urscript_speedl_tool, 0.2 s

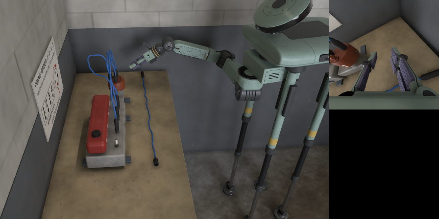R -171 945 1697, -83 55 -6, 16 35 92, 36. Base. Camera 1091, 1 60 80, 100 -2 0

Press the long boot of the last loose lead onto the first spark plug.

speedl(in_tool([-0.020, 0.075, -0.004, -0.47, -0.25, 0.47]), a=5)
rq_move(178)
set_base([0.000, 0.000, 0.00])
